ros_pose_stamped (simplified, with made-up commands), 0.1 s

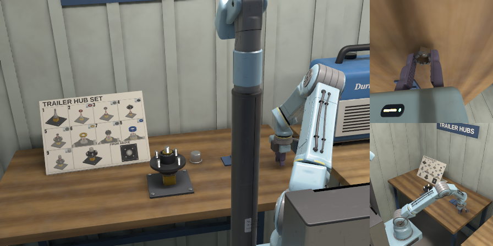R 597 -173 31, 0 0 -100, -100 -8 0, 27. Base. Camera -688 385 791, 91 -13 -39, -16 -99 -4
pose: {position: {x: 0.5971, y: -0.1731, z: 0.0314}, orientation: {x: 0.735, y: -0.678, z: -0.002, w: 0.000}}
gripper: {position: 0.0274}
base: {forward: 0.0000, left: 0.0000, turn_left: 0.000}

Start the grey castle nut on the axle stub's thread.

pose: {position: {x: 0.5952, y: -0.1411, z: 0.0623}, orientation: {x: 0.741, y: -0.672, z: -0.002, w: 0.000}}
gripper: {position: 0.0003}
base: {forward: 0.0001, left: 0.0000, turn_left: 0.000}
